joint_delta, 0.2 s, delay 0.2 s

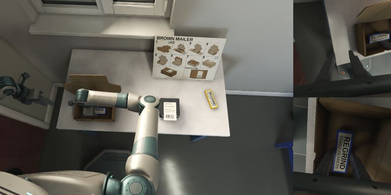R joints 56 8 -88 97 57 -91 -4, 473 67 833, 0 0 -100, 100 3 0, 45. L joints 46 64 -56 122 79 -82 52, 470 306 961, 0 -24 -97, 0 -97 24, 40. Torso joints 828. Base. Camera 177 -262 1969, 33 1 -94, 4 -100 0

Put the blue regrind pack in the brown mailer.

R500500499499499499500512 B500500500
